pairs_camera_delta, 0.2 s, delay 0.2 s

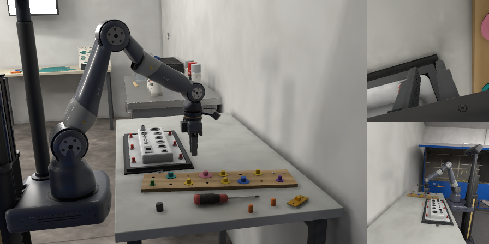R 37 106 1391, 2 96 27, 16 26 -95, 24. Base. Camera 531, -3 -97 -26

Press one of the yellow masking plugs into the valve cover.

position x=+68 y=+20 z=-72 rotation rx=-0.2 ry=+0.0 rz=-0.1 | base forward=+0 left=+0 turn_left=+0.0
